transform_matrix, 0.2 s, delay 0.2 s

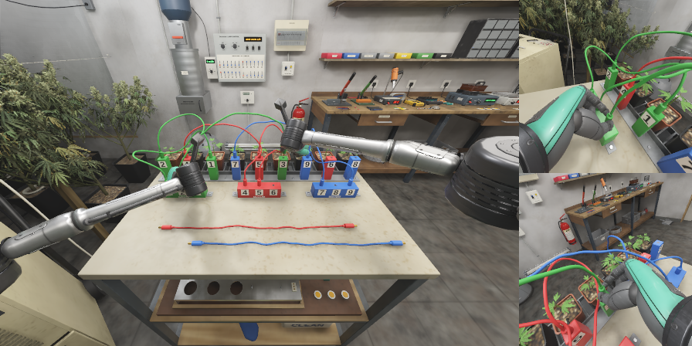R 728 -97 150, 61 37 -70, 50 -87 -3, 1, tips 15 37 125, 15 60 126, 7 45 62, -10 43 56, -22 41 51. L 630 228 90, 72 -13 -68, -18 -98 -1, 2, tips 15 -35 124, 16 -58 126, 7 -45 63, -10 -42 56, -22 -42 51. Base. Head 0 28. Camera 148 0 451, 81 0 -58, 0 -100 0
right matrix: 0.620 0.499 0.605 0.728 0.334 -0.866 0.372 -0.097 0.710 -0.028 -0.704 0.150; gripper: 0.001; thumb: 0.015 0.037 0.125; index: 0.015 0.060 0.126; middle: 0.007 0.045 0.062; ring: -0.010 0.043 0.056; little: -0.022 0.041 0.051
left matrix: 0.669 -0.183 0.721 0.630 -0.131 -0.983 -0.128 0.228 0.732 -0.009 -0.681 0.090; gripper: 0.002; thumb: 0.015 -0.035 0.124; index: 0.016 -0.058 0.126; middle: 0.007 -0.045 0.063; ring: -0.010 -0.042 0.056; little: -0.022 -0.042 0.051
base: 0.000 0.000 0.000
head: -0.001 0.492

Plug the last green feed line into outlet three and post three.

right matrix: 0.619 0.499 0.606 0.731 0.334 -0.866 0.372 -0.096 0.710 -0.028 -0.703 0.142; gripper: 0.000; thumb: 0.016 0.051 0.120; index: 0.018 0.045 0.121; middle: 0.007 0.044 0.063; ring: -0.010 0.042 0.056
left matrix: 0.668 -0.183 0.721 0.633 -0.131 -0.983 -0.128 0.228 0.732 -0.009 -0.681 0.082; gripper: 0.000; thumb: 0.016 -0.047 0.120; index: 0.018 -0.045 0.121; little: -0.021 -0.041 0.051
